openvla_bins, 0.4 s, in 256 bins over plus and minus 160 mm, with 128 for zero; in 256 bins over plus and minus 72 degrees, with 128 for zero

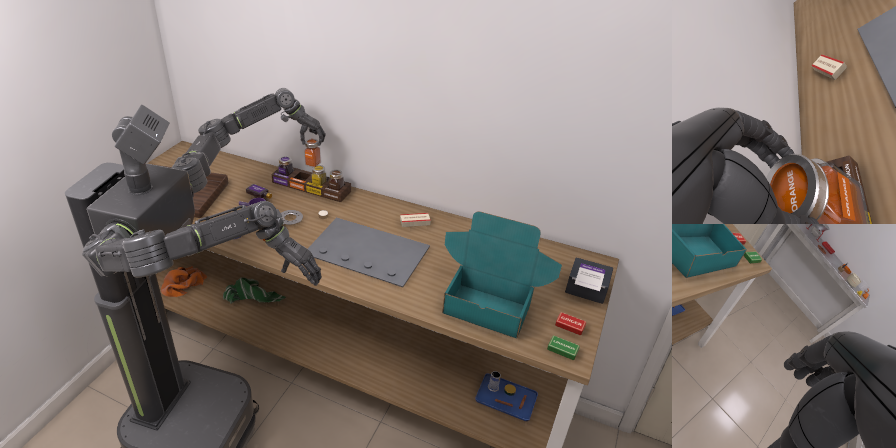R -94 132 1581, 2 81 59, 94 19 -28, 81, tips 13 -10 103, 18 89 104, 3 90 105, -11 90 102, -24 88 86. L -92 -317 2288, 2 81 58, -100 -2 7, 47, tips 12 -8 105, 20 -67 105, 5 -68 105, -9 -36 47, -18 -35 43. Base. Camera 1348, -2 -81 -59

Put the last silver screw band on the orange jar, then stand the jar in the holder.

128 128 128 128 128 128 255 128 128 128 128 128 128 128 128 128 128 128 128 128 128 128 101 125 190 128 127 128 101 128 128 128 128 128 128 128 128 128 128 128 128 128 128 128 128 128 128
